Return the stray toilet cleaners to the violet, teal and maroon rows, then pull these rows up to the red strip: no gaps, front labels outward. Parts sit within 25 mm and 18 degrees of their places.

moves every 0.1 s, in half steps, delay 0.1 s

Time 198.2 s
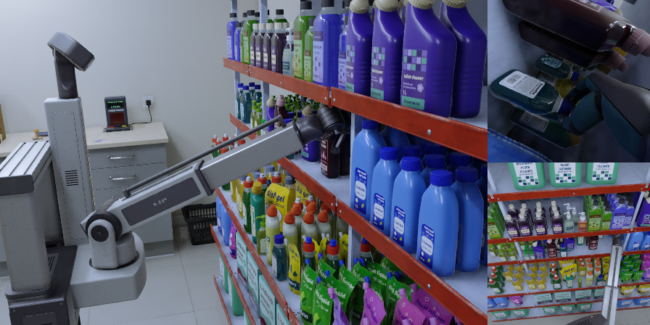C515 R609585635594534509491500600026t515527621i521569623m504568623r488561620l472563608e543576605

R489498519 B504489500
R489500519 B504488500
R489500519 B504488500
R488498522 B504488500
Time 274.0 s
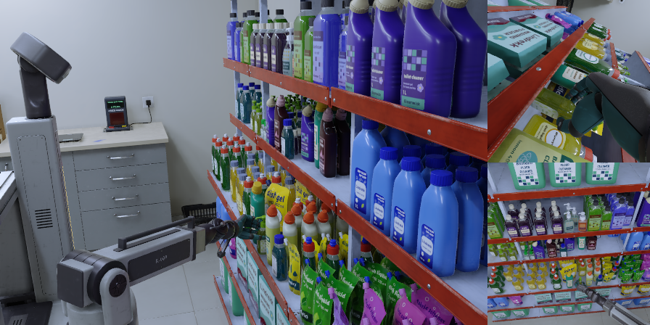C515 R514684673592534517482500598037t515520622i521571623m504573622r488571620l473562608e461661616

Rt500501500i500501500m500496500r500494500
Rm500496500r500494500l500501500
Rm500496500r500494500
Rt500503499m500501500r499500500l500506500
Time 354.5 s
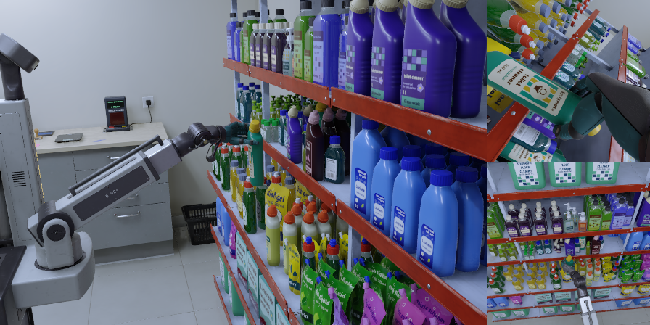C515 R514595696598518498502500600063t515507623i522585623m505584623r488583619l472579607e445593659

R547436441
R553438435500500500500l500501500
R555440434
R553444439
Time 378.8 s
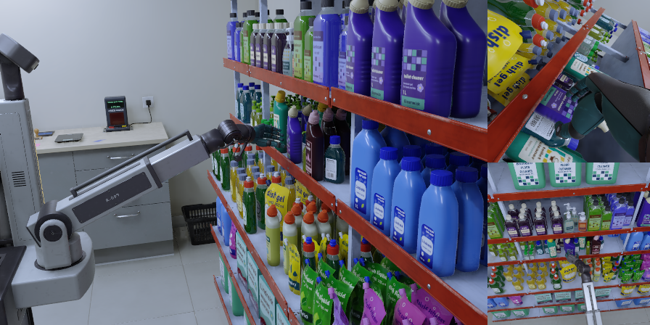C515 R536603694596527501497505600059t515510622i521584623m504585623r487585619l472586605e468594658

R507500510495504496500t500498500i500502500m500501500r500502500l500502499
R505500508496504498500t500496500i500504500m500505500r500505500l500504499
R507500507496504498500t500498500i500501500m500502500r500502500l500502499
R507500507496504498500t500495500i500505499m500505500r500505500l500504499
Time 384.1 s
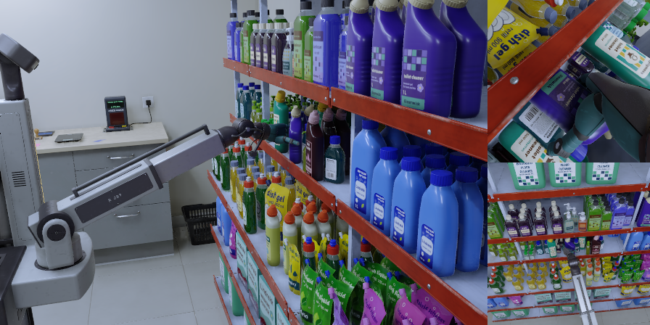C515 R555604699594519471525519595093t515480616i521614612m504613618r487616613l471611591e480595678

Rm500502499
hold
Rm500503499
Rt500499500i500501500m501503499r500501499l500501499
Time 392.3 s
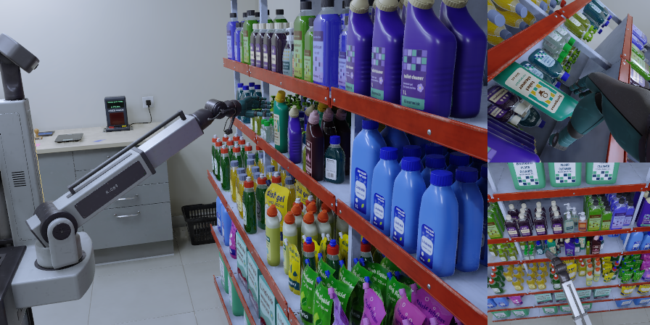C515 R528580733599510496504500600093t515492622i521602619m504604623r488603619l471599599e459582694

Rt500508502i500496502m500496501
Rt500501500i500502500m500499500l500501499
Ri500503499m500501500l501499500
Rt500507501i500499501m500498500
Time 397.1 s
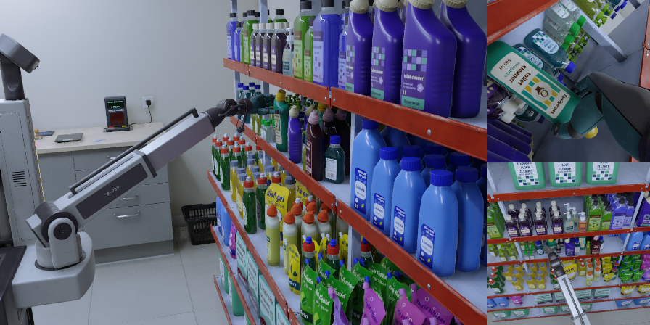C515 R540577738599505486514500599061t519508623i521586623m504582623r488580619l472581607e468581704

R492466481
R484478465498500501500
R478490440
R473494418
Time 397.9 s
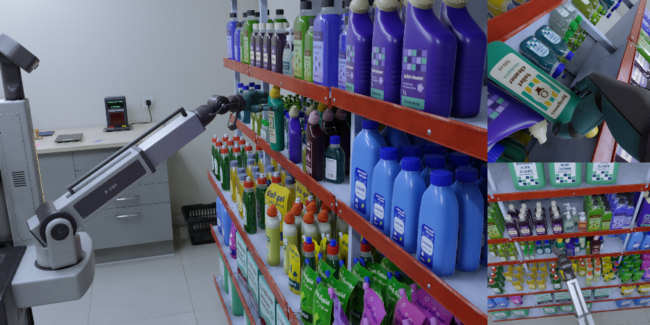C515 R532572711599505486514501599061t517508623i521586623m504582623r488581619l472581607e460578678

R510496398
R521498400
R537498409500502500500
R548498424500504500500
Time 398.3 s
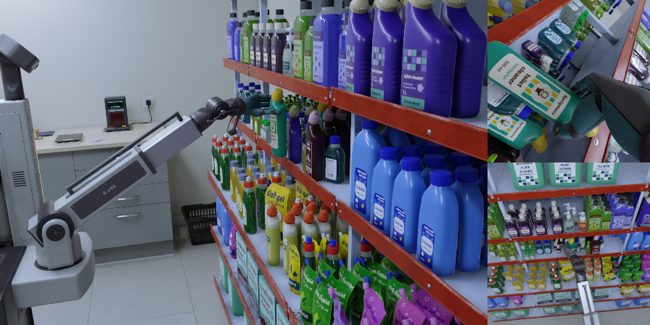C515 R537572687599505484516501599061t516508623i522586623m505583623r488582619l472581607e463578660

R553500442
R551498457
R542498473500502500500
R531498485
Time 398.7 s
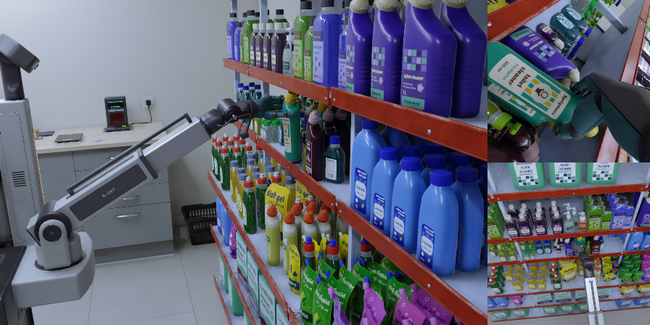C515 R548572677598505482518501598061t516508623i522586623m505583623r488582619l472581607e473577653

R516498492
hold
hold
hold
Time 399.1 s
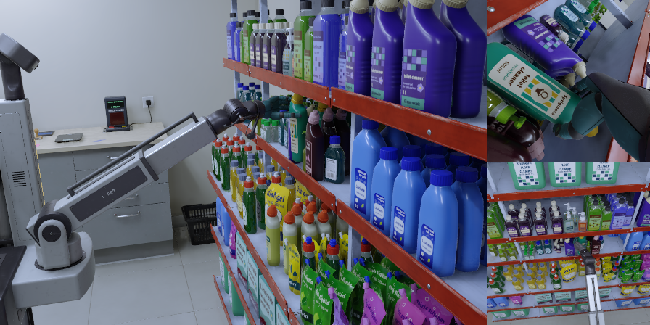C515 R550572676598505482518501598061t516508623i522586623m505583623r488582619l472581607e475577652

hold
hold
R499496498
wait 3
R505498497501504502500
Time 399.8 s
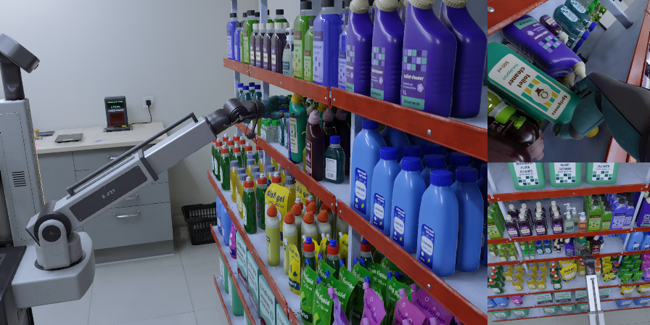C515 R550572676598505482518501598061t516508623i522586623m505583623r488582619l472581607e475577652

R508498495501508502500
R510500493501508502500
R510500493503508501500t496534491i499481500m500488498l501499500
R511500495500506500500
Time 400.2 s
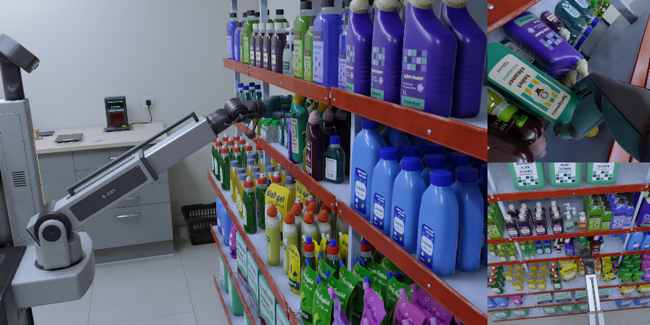C515 R552572675597507477523500597061t516508623i522586623m505583623r488582619l472581607e476577654

R508500497500504500500
R506500498
Rr500494500l501501500
hold
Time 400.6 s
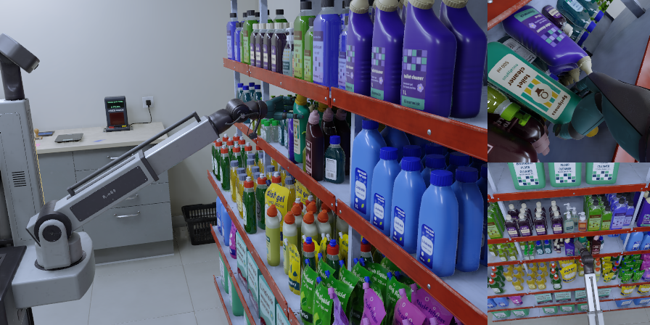C515 R553573675596507475526500597061t516508623i522586623m505583623r488582619l473581606e477577655

hold
R503498498l500498500
R506498498
R506496498
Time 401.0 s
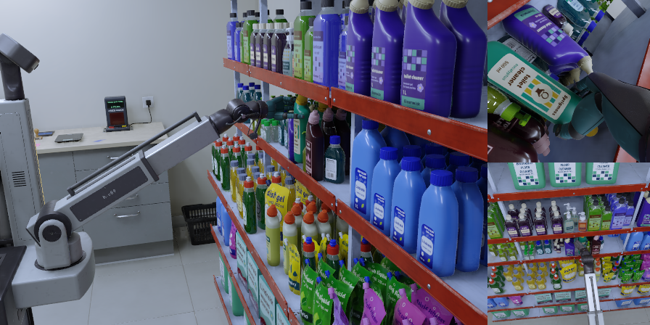C515 R554573675596507475525500597062t515508623i522586623m505583623r487582620l473581606e477577655

R504496500l500503500
R504498500l500499501
R504502500
R502504499t498534491r500494500l499500500
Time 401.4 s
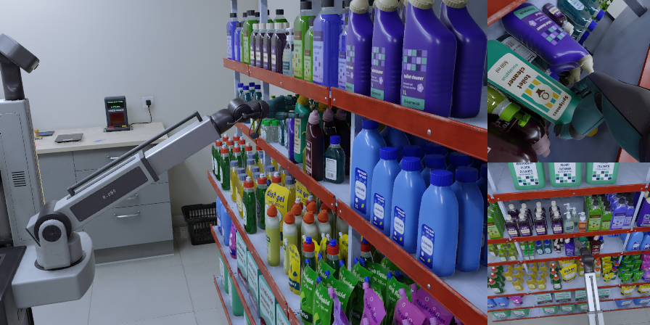C515 R555573675596507475525500597062t514508623i522586623m505583623r487583620l472582606e478577655

R501506497t499534491l500499500
R502508499
R502508499
R500508500l500502500
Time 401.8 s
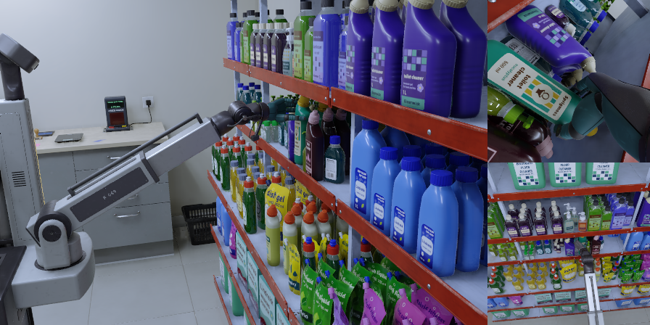C515 R555575675596507475525500597062t514508623i522586623m505583623r487583620l472582606e478579655

R499508498
R501510497
R502510499
R502510499t500534491l500498500
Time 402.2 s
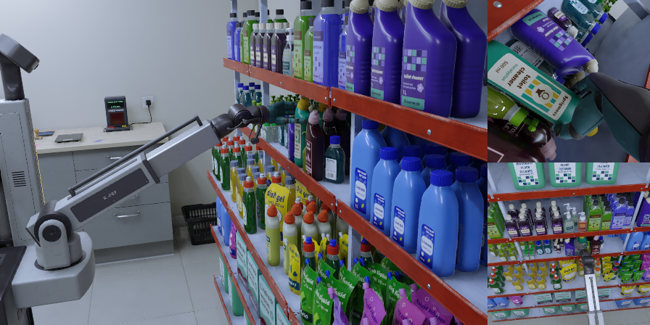C515 R554578675596507475525500597062t514508623i522586623m505583623r487583620l472584606e478582655

R502508499
R502508499
R502510499l500502500
R501508497t500534491l500499501
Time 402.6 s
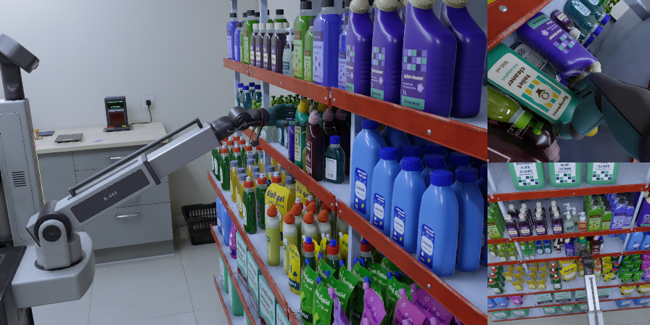C515 R554580675596507475525500597061t514508623i521586623m504583623r487583620l472582606e478584655

R502496499
Rt502534491l501500500
Rl500499500
hold
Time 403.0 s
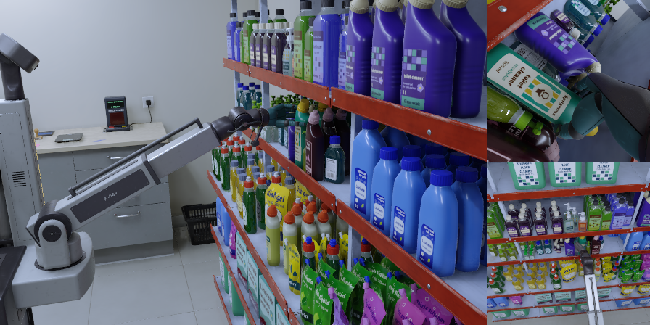C515 R554579675596507475525500597062t515508623i522586623m505583623r487582620l472582606e478583655

hold
Rl500502500
R502500499t500523496i499488500m500492499r500496500l500501500
Rt500506500i500497501m500498500r500499500
Rt500499500i500501500m500501500r500501500l500499500
Rl500500499
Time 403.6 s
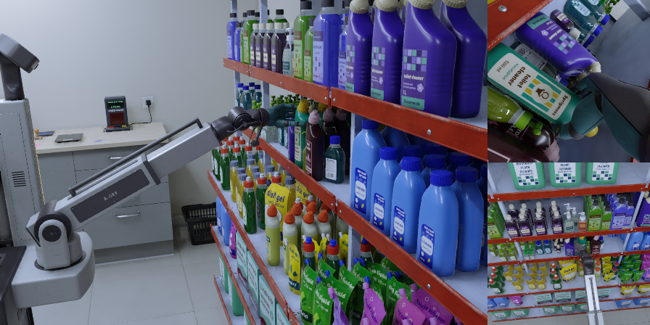C515 R554579675596507475525500597065t516506623i522587623m504584623r487583620l472582606e478583655

Rt499500500i500501500m500501500r500502500l500501500
R501500497m500501500l500502500
Rt500498500i500503500m500504500r500504500l500504499
Rt500494499i500508498m500508500r500509500l500507498
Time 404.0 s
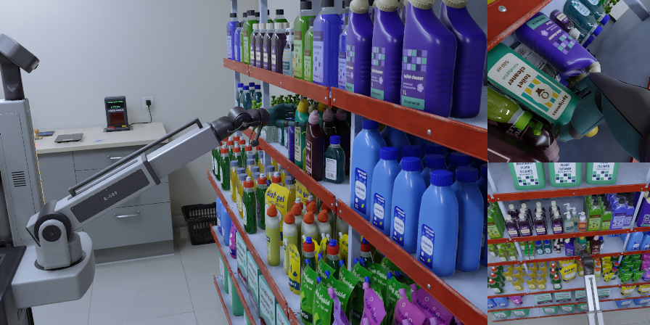C515 R554579675596507475525500597069t515504623i522590623m504587623r487586620l472585606e478583655

Rt500492499i500513497m500511500r500511500l501507498
Rt500495499i499513497m500508500l500507497
Ri500504499l500506498
Rt500501500i500498501r500502499
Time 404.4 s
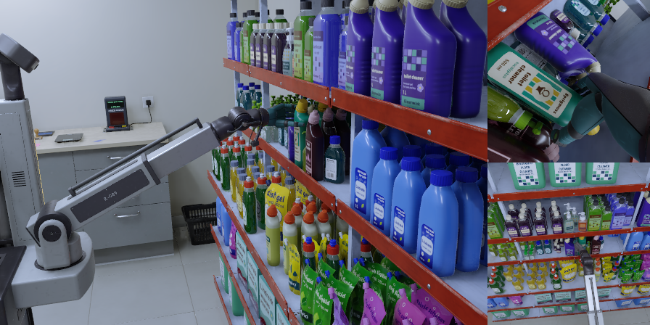C515 R554579675596507475525500597086t515498622i521602620m504596623r487596620l472594602e478583655

hold
Ri500496501
hold
Ri500497501l500501500
hold
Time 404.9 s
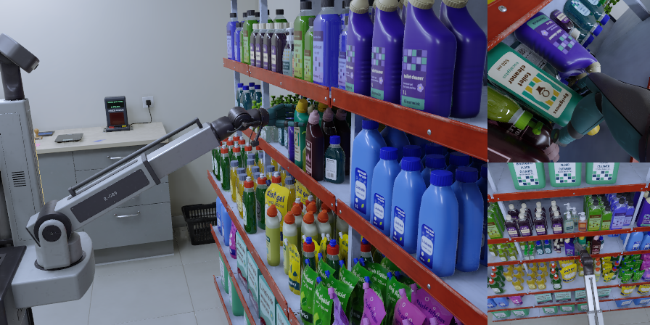C515 R554579675596507475525500597082t515499622i521596621m504596623r487597619l472595602e478583655

hold
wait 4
R503502498
hold
hold
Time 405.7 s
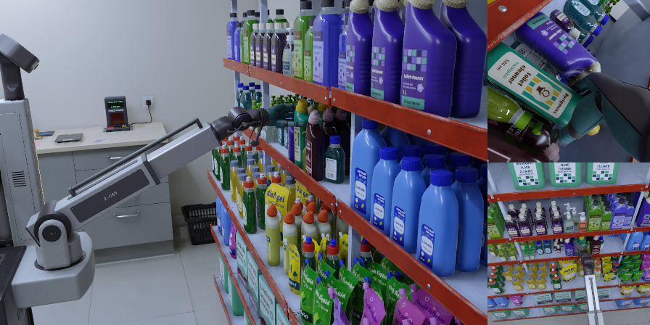C515 R555580675596507475525500597082t515499622i521596621m504596623r487597619l472595602e478584655

R474498505
R446498509
R425500506
R414500496
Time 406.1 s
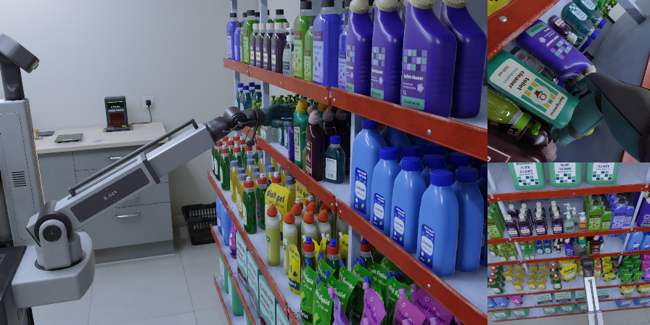C515 R546579677597507475525500597082t515499622i521596621m504596623r487597619l472595602e468584656

R412498486
R419498478t500498500i500502500m500503500r500502500l500502499
R438498481
R458496487t500498500
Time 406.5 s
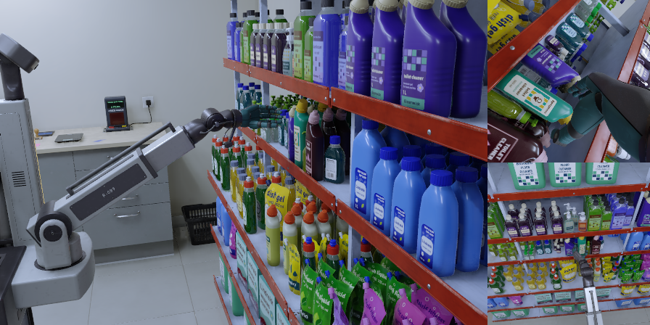C515 R527579673597507475525500597083t515498622i521596621m504597623r487598619l472596601e451585652

R470496491t500496500i500504499m500503500r501503500l500502499
R475494490t500497500i500502500m500502500
R476494492t500495500i500505499m500505500r500505500l500503498
R476496492t500498500i500502500m500503500r500503500l500502499
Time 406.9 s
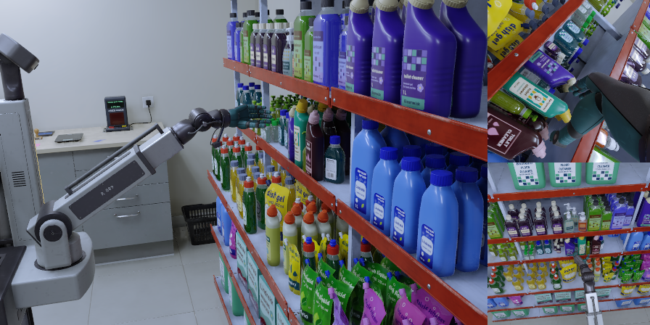C515 R519578671597507475525500597091t515494622i522600620m504601623r488602619l472599600e444584651

R476496492t500495499i500505498m500505499r500505500l500504498
R474494493t500498499i500502499m500502499r500502500l500502499
R474494493t500495498i500505498m500505498r500504498l500504498
R476494492t500497499i500502499m500502499r500502499l500502499
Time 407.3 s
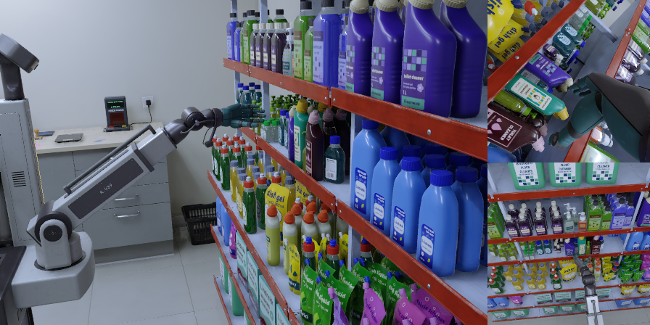C515 R513577670597507475525500597093t515490621i522604619m504606622r488606619l472602598e438584649

R476494492t500495498i500505497m500505498r500505497l500504497
R474494493t500498499i500502499m500502499r500502499l500502498
R476496492t499495497i500505497m500505497r500505497l500504497
R478496493t500498499i500502499m500501499r500501500l500502499
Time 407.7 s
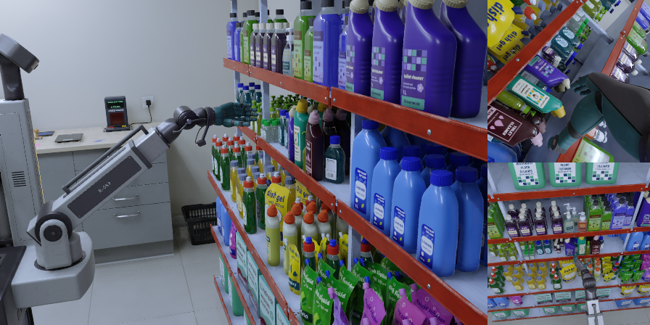C515 R507575669597507475525500597093t515486619i522608617m504610620r487610616l472606595e433583648

R484496494t500496497i500504497m500504497r500504498l500504497
R487496494t500498499i500502499m500502499r500502499l500502499
R490498495t500495498i500505497m500505497r500505497l500504496
R491498497t499495498i500504497m500504497r500504497l500504497
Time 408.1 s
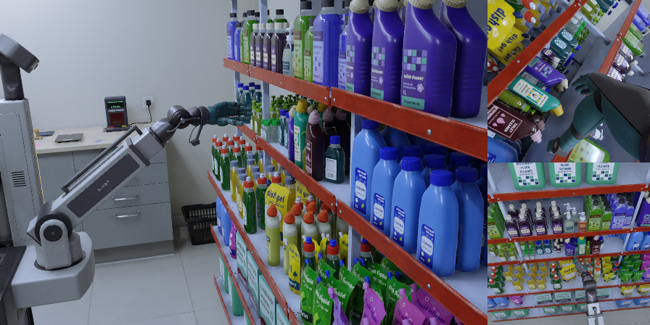C515 R503575668596507475525500597093t515482617i522612614m504614618r487614614l472609593e429583647

hold
R501500497t500498499
hold
hold
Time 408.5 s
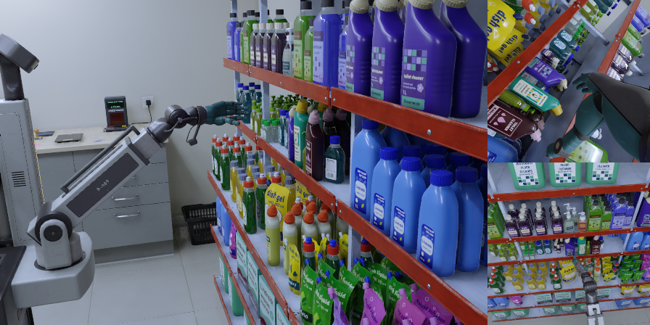C515 R502574667596507475525500597093t515478616i522615612m504617615r487617612l472612590e428583647

hold
hold
hold
hold
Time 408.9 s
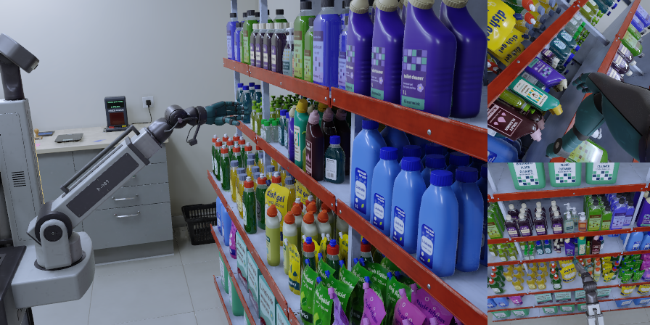C515 R502574667596507475525500597093t515478616i522615611m504617615r487617612l472612590e428583647

hold
hold
hold
hold
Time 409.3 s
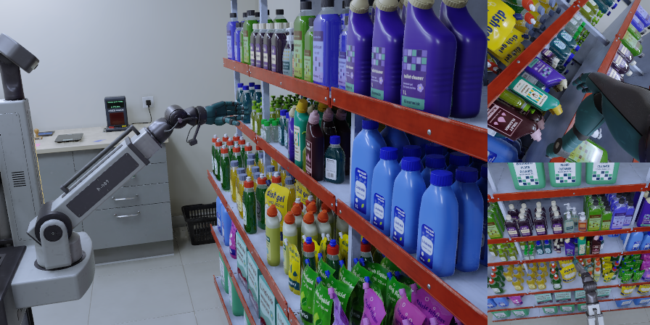C515 R502574667596507475525500597093t515478616i522615611m504617615r487617612l472612590e428583647

done
